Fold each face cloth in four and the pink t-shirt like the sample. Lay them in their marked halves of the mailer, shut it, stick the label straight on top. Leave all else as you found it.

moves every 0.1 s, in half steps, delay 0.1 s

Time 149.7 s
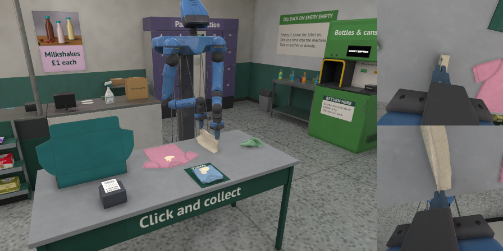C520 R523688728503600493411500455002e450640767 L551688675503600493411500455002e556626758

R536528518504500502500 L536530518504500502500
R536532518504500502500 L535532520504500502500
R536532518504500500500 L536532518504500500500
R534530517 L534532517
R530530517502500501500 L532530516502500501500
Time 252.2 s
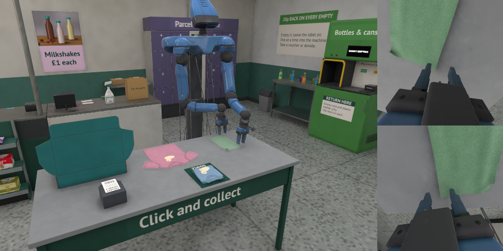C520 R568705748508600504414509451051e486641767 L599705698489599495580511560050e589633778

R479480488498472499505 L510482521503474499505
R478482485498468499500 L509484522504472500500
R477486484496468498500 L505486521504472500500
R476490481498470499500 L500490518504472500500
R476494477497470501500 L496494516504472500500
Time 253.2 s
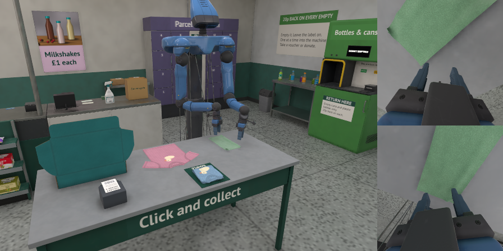C520 R555700735507600504456506410060e480641769 L599700709491600496538507592055e586637789

R477496457497470501500 L488496519502470501506
R478498458497468501500 L489496522503470499500
R483498458497468501500 L489496522503472499500
R485498459497470501500 L487498522504472500500
R488498461496470500503 L487498522504472502500
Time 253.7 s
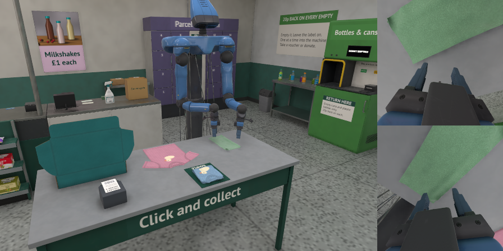C520 R550699723506600504484505401060e482641769 L595699715493600496510505599061e584639795

R492498462496468500500 L487500522502472501500
R496498467497468501504 L486498520503472499503
R503498472497470501500 L485498522504472500500
R507500477497470501500 L485500522504472500500
R509502478497470501500 L481502515503472499500
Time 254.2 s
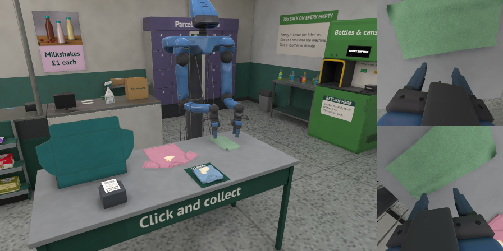C520 R549699714505600503514502401064e486641765 L591699721494600497483502598064e583640801

R511504478497470501500 L474504512501472498500
R514508480497468501500 L464508505501472498500
R514508480497470501500 L459510502504474497500
R510508485498478499500 L466508501504480497500
R508506488500484500500 L476506499503486499500
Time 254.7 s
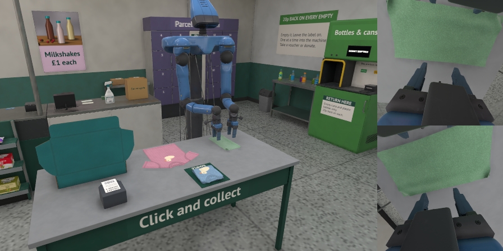C520 R553701709504600502541500409064e491641761 L583701722497600498459501591064e581640803

L487504498502492501500
hold
hold
hold
hold
R508510502499500502500 L493510496
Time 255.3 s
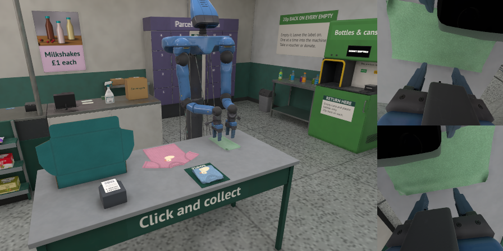C520 R553701708503600502544501410064e492641760 L581701722496600499456500590064e581640803

R515522505 L487520491501500498500
R512526504 L490526493
R502528501 L498530499
R500528500 L499528502
R499524502 L499524502
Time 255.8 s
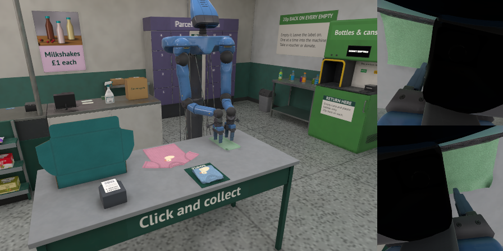C520 R555708709502600502544501410064e493640759 L579708721497600499456499590064e580640801

R500518500 L500518500
R500512500 L500512500
R500508500 L500508500
R500506500 L500506500
hold
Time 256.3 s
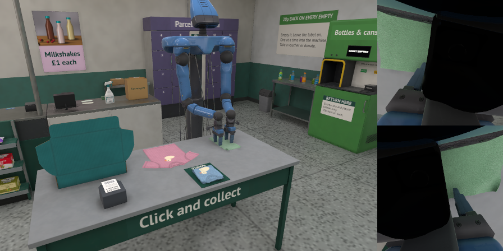C520 R555712709502600502544501410064e494640759 L579712721497600499456500590064e580640800

hold
hold
R500502500500500500490 L500500500500500500490
R500502500500500500490 L500500500500500500490
R500502500500500500490 L500500500500500500490
hold
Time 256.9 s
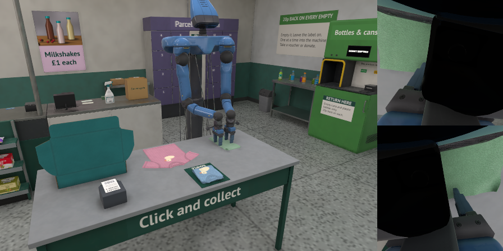C520 R555712709503600501544500410059e494640759 L579712721497600499456500590064e580640800

hold
hold
R499502502500500500492 L500500500500500500492
hold
hold
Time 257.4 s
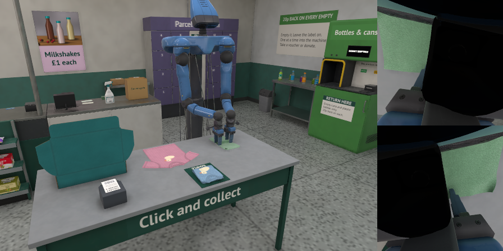C520 R555712709503600501544500410046e494640759 L579712721497600499456500590046e580640800

hold
R500502500500500500492 L500500500500500500492
hold
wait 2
R500502500500500500492 L500502500500500500492
hold
